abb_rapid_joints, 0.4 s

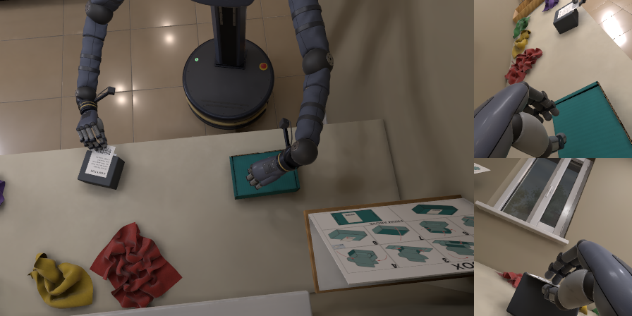R joints 17 43 -22 65 2 41 54, 641 -357 78, 78 48 -40, 42 7 91, 7, tips 15 35 124, 21 58 126, 4 56 126, -13 57 122, -27 61 109. L joints 70 23 -40 46 77 -83 -55, 697 205 164, 0 0 -100, -40 92 0, 28, tips 15 -25 124, 21 -68 126, 4 -68 126, -13 -69 122, -28 -71 109. Torso joints 709. Base. Camera 937 152 1279, -24 -3 -97, -11 99 0
T_ROB_R: MoveAbsJ [16.8,42.7,-21.7,64.7,1.9,40.7,53.6], vmax, fine, tool0;
T_ROB_R: g_MoveTo 7.3;
T_ROB_R: Set_thumb [15.4,35.0,124.4];
T_ROB_R: Set_index [20.9,58.1,125.5];
T_ROB_R: Set_middle [4.1,56.4,125.9];
T_ROB_R: Set_ring [-12.8,57.2,122.1];
T_ROB_R: Set_little [-27.3,60.9,109.3];
T_ROB_L: MoveAbsJ [70.2,22.7,-39.8,45.5,77.0,-82.9,-55.3], vmax, fine, tool0;
T_ROB_L: g_MoveTo 28.0;
T_ROB_L: Set_thumb [15.3,-25.0,124.2];
T_ROB_L: Set_index [20.6,-67.8,125.6];
T_ROB_L: Set_middle [3.7,-68.2,125.5];
T_ROB_L: Set_ring [-12.9,-68.9,121.6];
T_ROB_L: Set_little [-27.9,-70.8,109.1];
Set_torso [708.7];
Set_base [0.0,0.0,0.0];

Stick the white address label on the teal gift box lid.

T_ROB_R: MoveAbsJ [16.8,42.7,-21.8,64.6,1.9,40.7,53.6], vmax, fine, tool0;
T_ROB_R: g_MoveTo 0.1;
T_ROB_R: Set_thumb [15.4,38.8,123.6];
T_ROB_R: Set_index [20.9,54.2,124.8];
T_ROB_R: Set_middle [4.0,51.9,125.2];
T_ROB_R: Set_ring [-12.0,53.7,121.4];
T_ROB_R: Set_little [-27.4,49.9,109.3];
T_ROB_L: MoveAbsJ [70.2,22.6,-39.8,45.3,77.0,-82.9,-55.4], vmax, fine, tool0;
T_ROB_L: Set_thumb [15.4,-24.9,124.2];
T_ROB_L: Set_middle [3.7,-67.9,125.5];
T_ROB_L: Set_little [-27.9,-70.9,109.1];
